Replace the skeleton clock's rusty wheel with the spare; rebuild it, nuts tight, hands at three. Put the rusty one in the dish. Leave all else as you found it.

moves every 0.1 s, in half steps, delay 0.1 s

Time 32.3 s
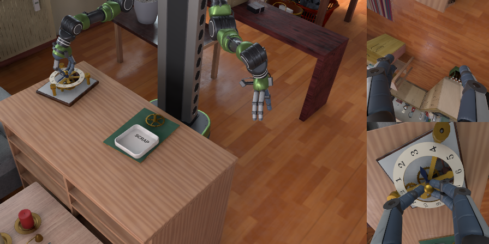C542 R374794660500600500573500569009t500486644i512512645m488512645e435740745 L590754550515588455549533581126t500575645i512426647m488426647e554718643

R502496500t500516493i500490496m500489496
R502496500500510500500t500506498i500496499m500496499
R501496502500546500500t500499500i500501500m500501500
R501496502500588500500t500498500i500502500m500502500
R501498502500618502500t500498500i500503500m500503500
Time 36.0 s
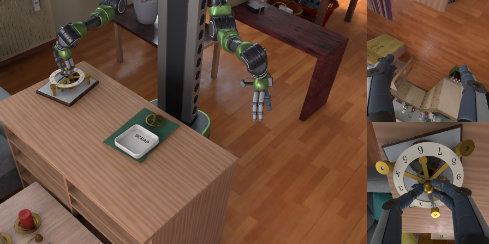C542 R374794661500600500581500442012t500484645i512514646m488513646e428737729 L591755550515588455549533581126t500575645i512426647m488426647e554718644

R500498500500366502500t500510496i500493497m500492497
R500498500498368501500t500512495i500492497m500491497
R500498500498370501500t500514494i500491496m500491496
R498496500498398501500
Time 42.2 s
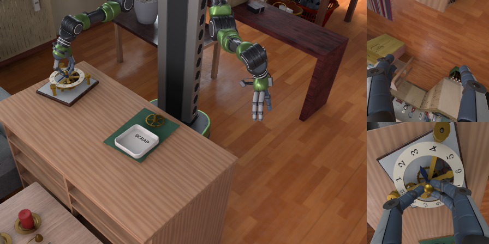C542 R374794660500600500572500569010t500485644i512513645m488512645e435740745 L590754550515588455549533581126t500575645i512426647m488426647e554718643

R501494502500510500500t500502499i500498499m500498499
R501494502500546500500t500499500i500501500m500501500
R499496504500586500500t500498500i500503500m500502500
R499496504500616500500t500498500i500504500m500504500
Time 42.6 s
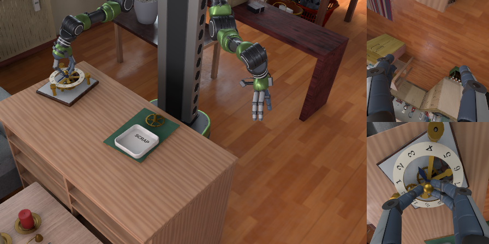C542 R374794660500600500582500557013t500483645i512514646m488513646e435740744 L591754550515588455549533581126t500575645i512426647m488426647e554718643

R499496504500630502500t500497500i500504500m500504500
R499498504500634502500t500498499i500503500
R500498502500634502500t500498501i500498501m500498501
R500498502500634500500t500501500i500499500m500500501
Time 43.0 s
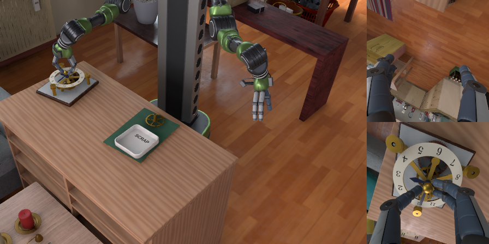C542 R374793661500600499598500481020t500480644i512518646m488517646e432739736 L591755550515588455549533581126t500575645i512426647m488426647e554718643

R500498502502628500500t500507499i500496499m500496499
R499498504502590500500t500504500i500497500m500498500
R499498504502540500500t500499500i500501500m500499500
R501500504500472498500t500505498i500497499m500496499
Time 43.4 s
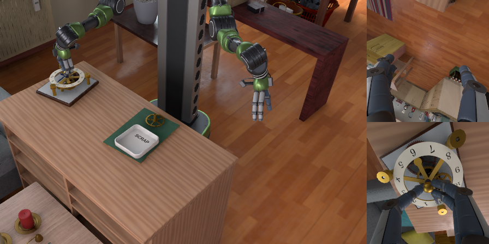C542 R374793661499600500564500423015t500482645i512515646m488515646e426735725 L590755550515588455549533581126t500575645i512426647m488426647e554718643

R500500502500416498500t500511495i500492497m500491496
R500500502500380498500t500511496m500491497
R500498502500368500500
R500498500498366500500t500511496i500493498m500492497
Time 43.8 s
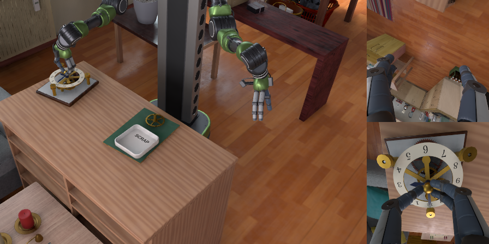C542 R374794661501600500593500463012t500484644i512513645m488512645e429737730 L591754550515588455549533581126t500575645i512426647m488426647e554718644

R500498500498366501500t500513495i500492497m500490496
R500498500498366501500t500514495i500491497
R500498500498372501500t500512495i500493497m500492497
R500498500498408501500t500505498i500497499m500497499
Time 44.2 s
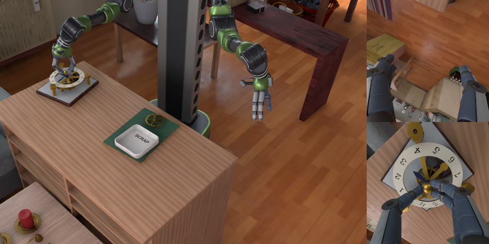C542 R374794661501600501590499543011t500484644i512512645m488512645e433740741 L590754550515588455549533581126t500575645i512426647m488426647e554718643

R500496500496454501500t500499500i500501500m500501500
R500498502498520500500t500498500i500502500m500502500
R500498502498576500500t500497500i500503500m500503500
R500500502500612500500t500497500i500503500m500503500
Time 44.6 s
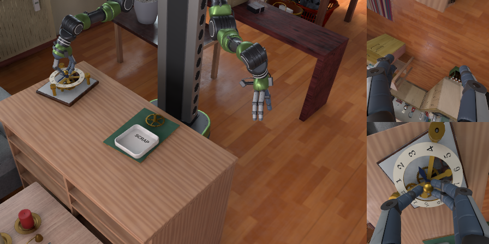C542 R374793661501600500581499559015t500482644i512514645m488514646e435740744 L591754550515588455549533581126t500575645i512426647m488426647e554718643

R499498504500628502500
R497498503500632502500t500498500
R497498503500634502500t500499501i500501501m500500501
R497498503500634502500t500502501i500497501m500498501
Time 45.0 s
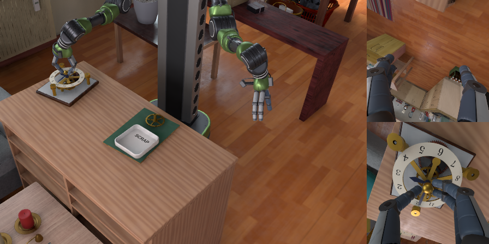C542 R374794661501600500599499486021t500479644i512517646m488516646e432739737 L591755550515588455549533581126t500575645i512426647m488426647e554718643

R500498502502632500500
R500496502502600500500t500503501
Rt500504500
R499498504500484500500t500502500
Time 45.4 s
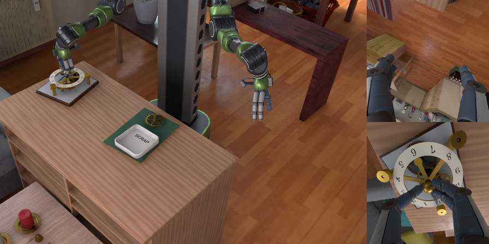C542 R374793661499600500565500424016t500481645i512514647m488515647e426735725 L591755550515588455549533581126t500575645i512426647m488426647e554718643

R500500502500424498500t500504498i500496498m500495498
R500500502500386498500t500509496i500491497m500491497
R500500502500370500500i500492497m500493497
R500498502498366500500t500509496i500492497m500493497
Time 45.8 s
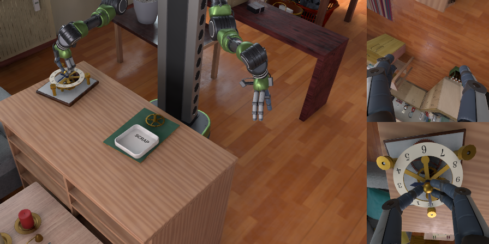C542 R374793661501600500591500459012t500483645i512513646m488513646e428737729 L591755550515588455549533581126t500575645i512426647m488426647e554718644

R500498500498366500500t500511496i500492497m500492497
R500498500498368501500t500512495i500491496m500491497
R500498500498370501500t500514494i500490496m500490496
R500496500498398501500i500489496
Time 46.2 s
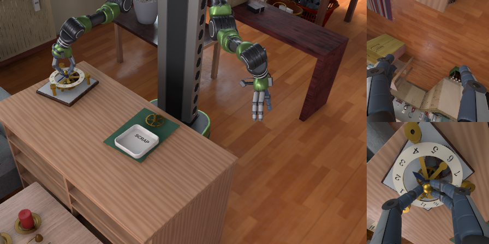C542 R374794661501600501595499530011t500483644i512512646m488512646e433740741 L590754550515588455549533581126t500575645i512426647m488426647e554718643

R498496500496442501500
R500496500496478501500
hold
hold
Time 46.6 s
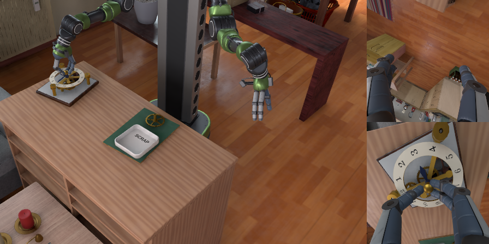C542 R374793660500600500572500569011t500484644i512512646m488512646e435740745 L591754550515588455549533581126t500575645i512426647m488426647e554718643

hold
R500498502500502500500t500506498i500495498m500495498
R500498502500510500500t500499500i500501500m500501500
R500500502500546500500t500498500i500502500m500502500
R500500502500586500500t500497500i500503500m500502500
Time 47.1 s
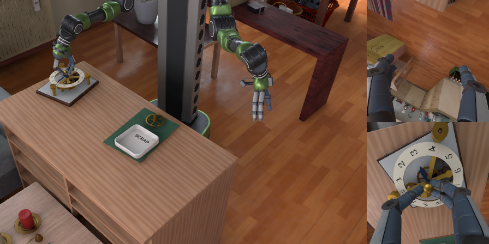C542 R374793660500600500573500568012t500483644i512513646m488513646e435740745 L591754550515588455549533581126t500575645i512426647m488426647e554718643

R500500502500616500500t500497500i500504500m500503500
R499498504500630500500t500497500m500503500
R497498503500634502500
R497498503500634502500t500501501i500498500m500498500
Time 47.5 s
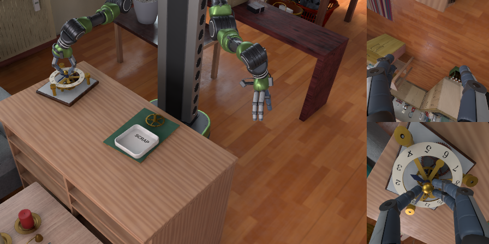C542 R374794661501600500600499502020t500479644i512517646m488516646e433739739 L591755550515588455549533581126t500575645i512426647m488426647e554718643

R499498504500634502500t500502501i500497500
R499498504502628500500t500503501m500498501
R499498504502590500500t500504501
R500498502502540500500t500504500
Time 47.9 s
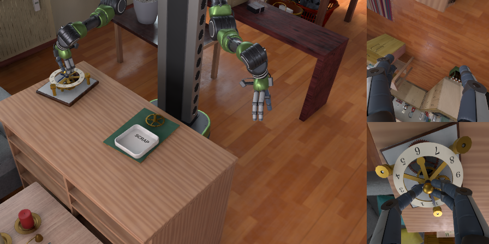C542 R374794661500600499577500436017t500481645i512515646m488515646e427736727 L591755550515588455549533581126t500575645i512426647m488426647e554718643

R500500502500472498500t500503499i500498500m500497499
R500498502500416498500t500507496i500494498m500492497
R500498502500380498500t500512494i500491496m500490495
R500498502500368500500i500491496m500491496
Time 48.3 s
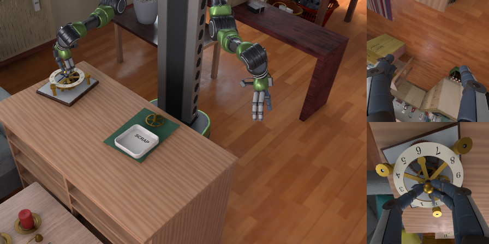C542 R374794661500600500584500445013t500483645i512513646m488513646e427736727 L591755550515588455549533581126t500575645i512426647m488426647e554718644

R500498500498366500500t500513494i500490496m500490496
R500498500498366501500t500514494
R500498500498368501500m500490496
R500496500498374501500t500512495i500492497m500491497
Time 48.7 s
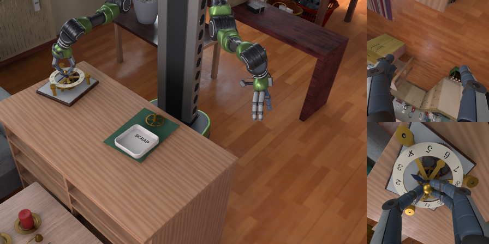C542 R374794661501600501597499525011t500484644i512512645m488512646e433739739 L590754550515588455549533581126t500575645i512426647m488426647e554718643

R500496500496408501500t500505498i500497499m500496499
R500496500496456501500t500499500i500501500m500501500
R500496502498520500500t500498500i500502500m500502500
R500498502500576500500t500497500i500502500m500503500
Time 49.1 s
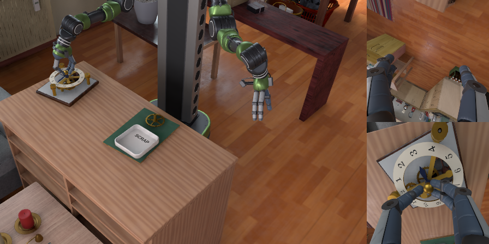C542 R374794660500600500574500567013t500483644i512513646m488513646e435740745 L591754550515588455549533581126t500575645i512426647m488426647e554718643

R500498502500612500500t500497500i500503500m500503500
R499498504500628502500t500497500
R497498503500632502500
R497498503500634502500t500499501i500501501m500499500
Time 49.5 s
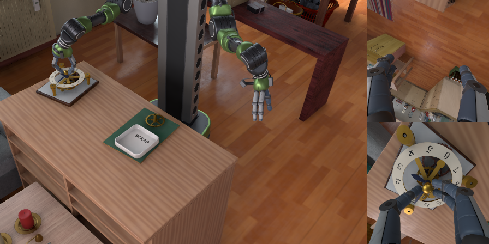C542 R374794661501600500600499507020t500479644i512516646m488517646e433739740 L591755550515588455549533581126t500575645i512426647m488426647e554718643

R499498504500634502500t500502501i500497501m500497500
R501498502500632500500t500503501i500497501
R500498502502600500500t500504500
Rt500505500
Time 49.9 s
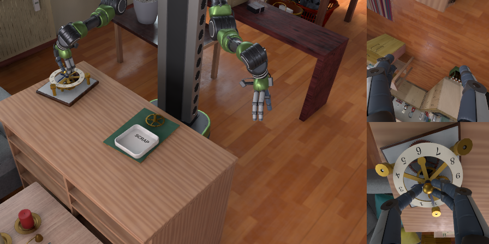C542 R374794661500600499573500432017t500481645i512515647m488515646e428736728 L591755550515588455549533581126t500575645i512426647m488426647e554718643

R499500504500484498500t500503499i500497499m500498499
R500498502500424498500t500507497i500493497m500494498
R500498502500386500500t500510495i500491496m500491497
R500498502500370500500
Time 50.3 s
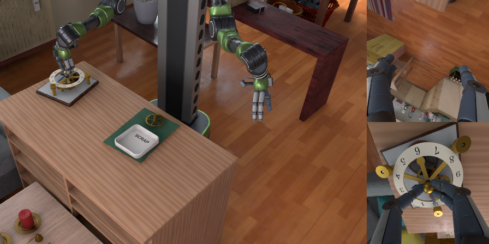C542 R374794661500600500582500442013t500483645i512513646m488513646e427736727 L591755550515588455549533581126t500575645i512426647m488426647e554718644

R500498500498366500500t500511496i500491497m500491497
R500498500498366500500t500513495i500490496m500490496
R500498500498368501500t500514494i500490496
R500498500498370501500
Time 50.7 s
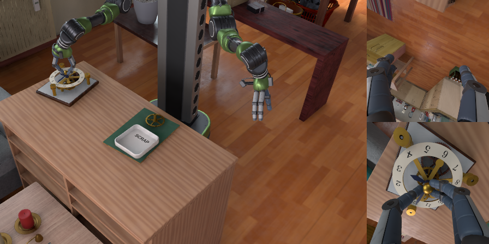C542 R374794661501600501598498520011t500484644i512511646m488512645e432739738 L591754550515588455549533581126t500575645i512426647m488426647e554718644

R500496500498398501500
R498496500496442501500
R498496500496478501500
hold
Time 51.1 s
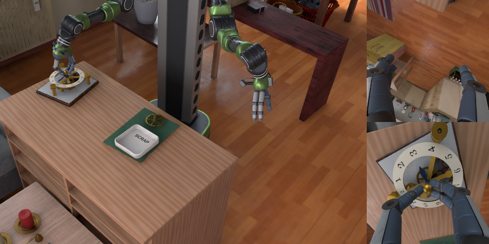C542 R374794661500600501574499567010t500484644i512512646m488512645e435740744 L590754550515588455549533581126t500575645i512426647m488426647e554718643

R500496500
Rt500512495
Rt500506498i500495498m500495498
R500496500500502500500t500499500i500501500m500501500
R500498502500530500500t500498500i500502500m500502500
R500498502500572500500t500497500i500502500m500502500
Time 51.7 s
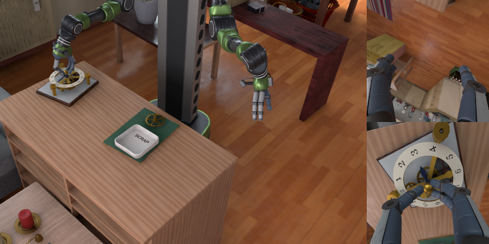C542 R374794661500600500572500569011t500484644i512513646m488513646e435740745 L590754550515588455549533581126t500575645i512426647m488426647e554718643

R500498502500608500500t500497500i500503500m500503500
R500498502500626502500t500497500i500503500m500503500
R499498504500632502500
R499498504500634502500i500505500m500504500
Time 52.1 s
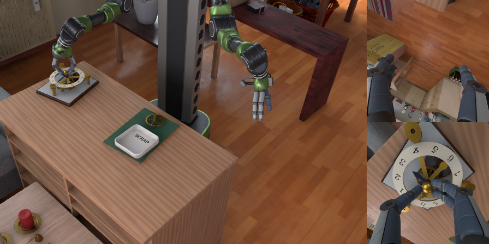C542 R374794661501600500598499521019t500480644i512516646m488516646e433739740 L591755550515588455549533581126t500575645i512426647m488426647e554718643

R499498504500634500500t500502501i500497501m500497501
R499498504500634500500m500497501
R499498504502608500500t500503501i500496500
R499498504502564500500t500504501m500498500
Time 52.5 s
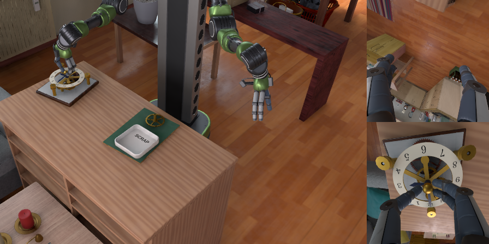C542 R374794661500600499587499450020t500480645i512517647m488517646e428736728 L591755550515588455549533581126t500575645i512426647m488426647e554718643

R500498502502498500500t500501500i500499500
R500500502500436498500t500505498i500495499m500495498
R500500502500392498500t500510496i500490497m500491497
R500500502500372500500t500513494i500489496m500489496
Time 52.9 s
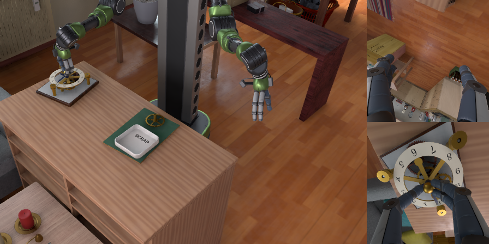C542 R374793661500600500574500432014t500482645i512514647m488514646e427735726 L591755550515588455549533581126t500575645i512426647m488426647e554718644

R500498502500366500500t500514494i500489496
R500498500498366500500i500490496
R500498500498366500500t500512495i500491496
R500498500498368501500m500492497
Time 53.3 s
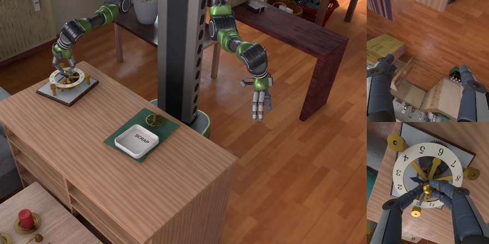C542 R374794661501600501600499506010t500484645i512511646m488512646e432739738 L591754550515588455549533581126t500575645i512426647m488426647e554718644

R500496500496392501500t500507497i500495498m500496498
R500496500496436501500t500501500i500499500m500499500
R500496500496494501500t500499500i500501500m500501500
R500498502498554501500t500497500i500502500m500502500
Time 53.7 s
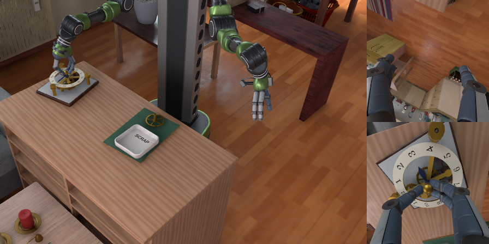C542 R374794661500600501575499566012t500483645i512512646m488513646e435740744 L591754550515588455549533581126t500575645i512426647m488426647e554718643

R500500502500600500500t500496500i500503500m500503500
R500498502500624500500t500495500i500508500m500507500
R498498501500632502500t500495500i500508500
R497498503500634502500t500498500m500505500
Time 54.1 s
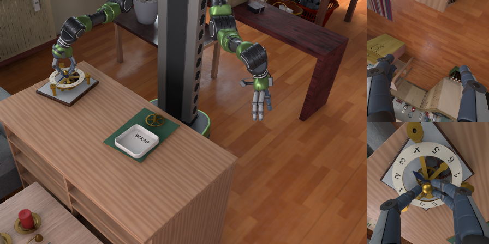C542 R374794661501600500597499525020t500479645i512516646m488516646e433739740 L591755550515588455549533581126t500575645i512426647m488426647e554718643

R497498503500634502500t500504500i500496500m500496500
R499498504502634500500i500496500m500496500
R499498504502616500500i500495500
R499498504502572500500t500504500i500496500m500497500
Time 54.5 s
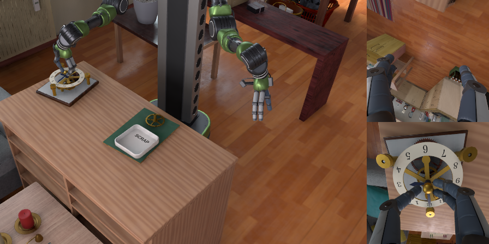C542 R374794661500600499589500454023t500479645i512519646m488518646e428736729 L591755550515588455549533581126t500575645i512426647m488426647e554718643

R499498504500514500500
R500498502500446498500t500501500i500501500m500501500
R500498502500398498500t500504499i500496499m500497499
R500500502500374500500t500510496i500491497m500492497
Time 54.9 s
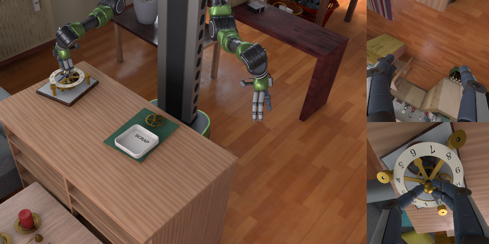C542 R374794661499600500567500425015t500482645i512515647m488515646e426735726 L590755550515588455549533581126t500575645i512426647m488426647e554718644

R500500500500368500500t500516493i500487495m500488495
R500500500498366500500i500490496m500489496
R500498500498368500500t500515493i500491496
R500496500498370501500t500515494
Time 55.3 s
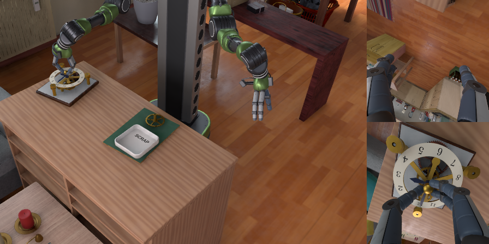C542 R374794661501600501600499502010t500484644i512511645m488512645e432739737 L591754550515588455549533581126t500575645i512426647m488426647e554718643

R500496498498384501500
R500494498496424501500
R502492500
R502492500
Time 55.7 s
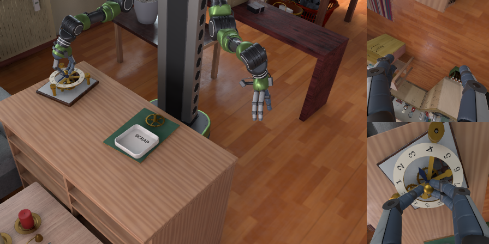C542 R374794661500600501575499566010t500485644i512511645m488513645e434740744 L590754550515588455549533581126t500575645i512426647m488426647e554718643

hold
hold
hold
R502496500t500509497i500493498m500493498
R502498500500510500500t500502499i500498499m500498499
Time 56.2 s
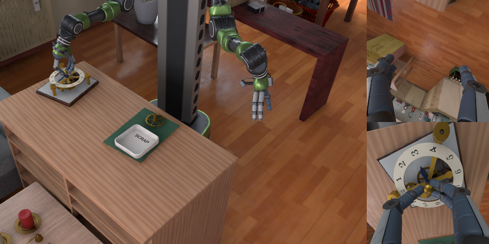C542 R374793661500600500572500569010t500485644i512512646m488513646e435740745 L590754550515588455549533581126t500575645i512426647m488426647e554718643

R502498500500548500500t500499500i500501500m500501500
R501498502500588500500t500498500i500502500m500502500
R501498502500618500500t500497500i500504500m500503500
R500498502500632500500t500497500i500505500m500504500
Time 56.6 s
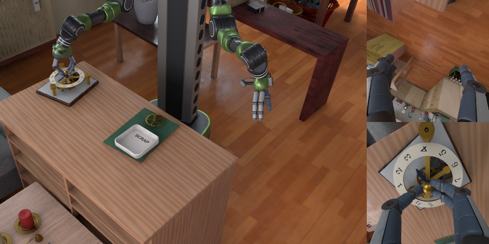C542 R374793661500600500590500543015t500482645i512513646m488515646e434740743 L591754550515588455549533581126t500575645i512426647m488426647e554718643

R498498501500636502500
R497498503500636502500t500502501i500499501m500498501
R499498504500634502500t500503501i500497501
R499498504502628500500t500504500
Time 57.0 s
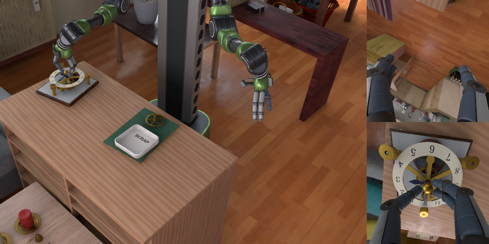C542 R374793661500600499592499461019t500480645i512516646m488517647e430738733 L591755550515588455549533581126t500575645i512426647m488426647e554718643

R499498504502590500500t500501500i500499500m500499500
R499498504502540500500t500506497i500497498m500496498
R499498504500472500500t500511495i500493496m500492496
R500498502500416498500t500516493i500488495m500487495
